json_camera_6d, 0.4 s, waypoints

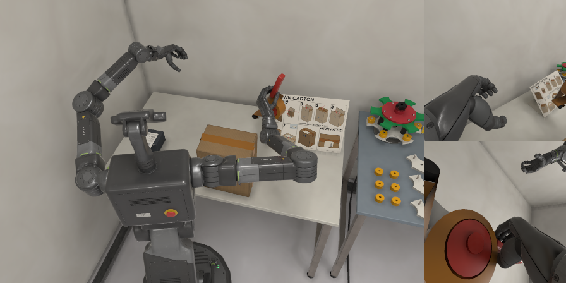R 281 -226 1576, 59 -75 30, -80 -60 5, 15, tips 5 27 123, 22 55 123, 5 59 125, -12 63 122, -26 66 109. L -142 -361 1572, 58 51 63, -38 86 -34, 58, tips 15 -11 125, 21 -83 125, 4 -83 125, -12 -84 121, -26 -82 111. Base. Camera 2228, -7 -68 -73
{"right": {"position": [0.281, -0.226, 1.576], "rotation": [-0.144, 0.272, 0.951, -0.798, -0.600, 0.051], "gripper": 0.015, "thumb": [0.005, 0.027, 0.123], "index": [0.022, 0.055, 0.123], "middle": [0.005, 0.059, 0.125], "ring": [-0.012, 0.063, 0.122], "little": [-0.026, 0.066, 0.109]}, "left": {"position": [-0.142, -0.361, 1.572], "rotation": [0.718, 0.039, -0.695, -0.381, 0.858, -0.345], "gripper": 0.058, "thumb": [0.015, -0.011, 0.125], "index": [0.021, -0.083, 0.125], "middle": [0.004, -0.083, 0.125], "ring": [-0.012, -0.084, 0.121], "little": [-0.026, -0.082, 0.111]}, "base": [0.000, 0.000, 0.000]}

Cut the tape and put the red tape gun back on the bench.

{"right": {"position": [0.343, -0.150, 1.571], "rotation": [-0.068, 0.324, 0.944, -0.674, -0.712, 0.196], "gripper": 0.000, "thumb": [0.009, 0.058, 0.112], "index": [0.020, 0.042, 0.117], "middle": [0.005, 0.052, 0.123], "ring": [-0.012, 0.059, 0.121], "little": [-0.026, 0.065, 0.109]}, "left": {"position": [-0.142, -0.361, 1.572], "rotation": [0.718, 0.039, -0.695, -0.381, 0.858, -0.345], "gripper": 0.057, "thumb": [0.016, -0.011, 0.124], "index": [0.021, -0.083, 0.125], "middle": [0.004, -0.083, 0.125], "ring": [-0.013, -0.083, 0.121], "little": [-0.028, -0.086, 0.109]}, "base": [0.000, 0.000, 0.000]}
